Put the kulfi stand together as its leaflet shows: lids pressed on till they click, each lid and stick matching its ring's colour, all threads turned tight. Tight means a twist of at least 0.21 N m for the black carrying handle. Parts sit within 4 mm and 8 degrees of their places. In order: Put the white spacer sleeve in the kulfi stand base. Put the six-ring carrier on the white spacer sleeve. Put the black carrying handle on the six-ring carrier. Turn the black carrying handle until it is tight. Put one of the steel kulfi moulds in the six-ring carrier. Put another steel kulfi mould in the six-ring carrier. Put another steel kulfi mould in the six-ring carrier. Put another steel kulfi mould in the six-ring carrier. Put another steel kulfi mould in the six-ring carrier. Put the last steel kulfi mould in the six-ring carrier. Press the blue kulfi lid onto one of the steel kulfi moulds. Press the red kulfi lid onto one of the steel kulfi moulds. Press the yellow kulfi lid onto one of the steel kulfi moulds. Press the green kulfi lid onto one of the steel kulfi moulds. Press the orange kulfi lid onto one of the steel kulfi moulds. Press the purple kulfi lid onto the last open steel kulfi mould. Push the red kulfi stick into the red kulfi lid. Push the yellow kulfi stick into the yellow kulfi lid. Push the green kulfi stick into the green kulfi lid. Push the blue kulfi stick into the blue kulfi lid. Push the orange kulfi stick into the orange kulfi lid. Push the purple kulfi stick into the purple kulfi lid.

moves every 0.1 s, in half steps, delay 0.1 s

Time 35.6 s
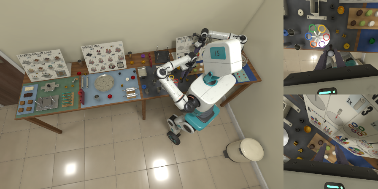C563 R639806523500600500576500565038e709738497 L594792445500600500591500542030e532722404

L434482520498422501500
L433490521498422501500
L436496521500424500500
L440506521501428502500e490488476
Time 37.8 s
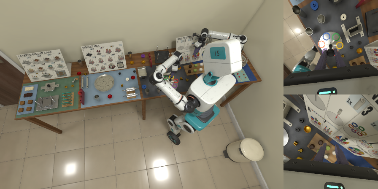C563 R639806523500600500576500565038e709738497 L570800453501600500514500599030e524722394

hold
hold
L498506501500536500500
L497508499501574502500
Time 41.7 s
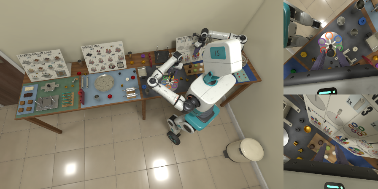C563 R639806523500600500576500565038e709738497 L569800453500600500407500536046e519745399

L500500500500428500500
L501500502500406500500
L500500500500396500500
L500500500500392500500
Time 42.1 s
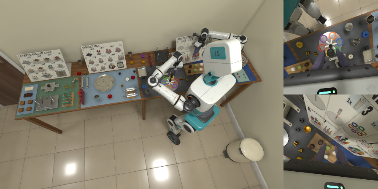C563 R639806523500600500576500565038e709738497 L570800453500600500400500491046e519743398

L500500500500390500500
L500500500499390498500e502480496
L500500500501390497500
L500500500500388500500
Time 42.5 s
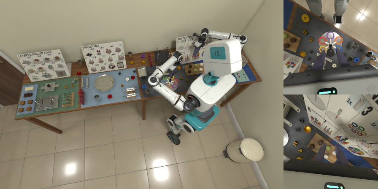C563 R639806523500600500576500565038e709738497 L570800453500600500440500420046e519739398

L500500500500390500500
L500500500500390500500
L500500500500390500500
L500500500500390500500
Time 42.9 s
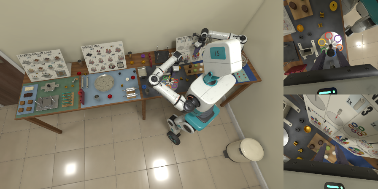C563 R639806523500600500576500565038e709738497 L570800453500600500520500402046e520736397

L500500500500390500500
L500500500500390500500e504476495
L500500500500390500500
L500500500500390500500
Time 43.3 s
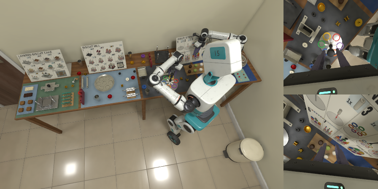C563 R639806523500600500576500565038e709738497 L569800453500600500586500450046e520732396

L500500500501390502500
L501500502501390502500
L500500500500390500500
L500500500500390500500e506474491
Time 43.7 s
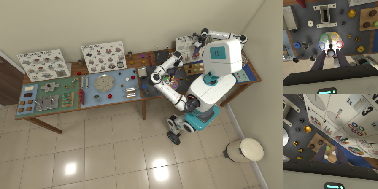C563 R639806523500600500576500565038e709738497 L570800453500600500595500531046e522728396

L499500498500390500500
L500500500500390500500
L500500500500392500500
L500500500500400500500
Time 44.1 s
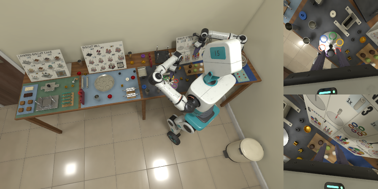C563 R639806523500600500576500565038e709738497 L569800453500600500540500592046e523723394

L500500500500416500460
L500500500500450500460
L500500500500484500460
L500500500500498500500
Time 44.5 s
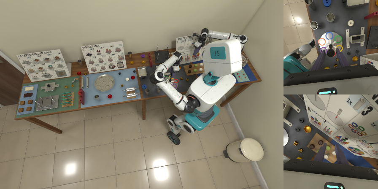C563 R639806523500600500576500565038e709738497 L569800453500600500480500598046e525719394

L500500500500500500460
hold
hold
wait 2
L500504500500536500500e498504501
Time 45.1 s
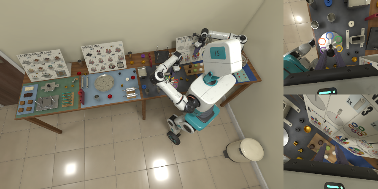C563 R639806523500600500576500565038e709738497 L569800453500600500480500598030e525719394

L500506500500572500500
L500510500500594500500
L500514500500606500500
L500514500500610500500
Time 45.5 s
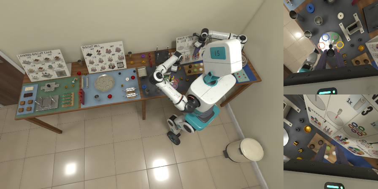C563 R639806523500600500576500565038e709738497 L569800453500600500535500594030e524721394

L500514500500612500500
L500514500499612498500
L499514498499612498500
L499514498500612500500e492522503
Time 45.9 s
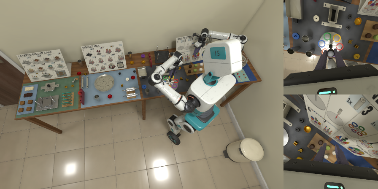C563 R639806523500600500576500565038e709738497 L570800453500600500593500537030e522727395

L499514498500612500500
L499514498498612501500
L499514498498612501500
L499514498498612501500
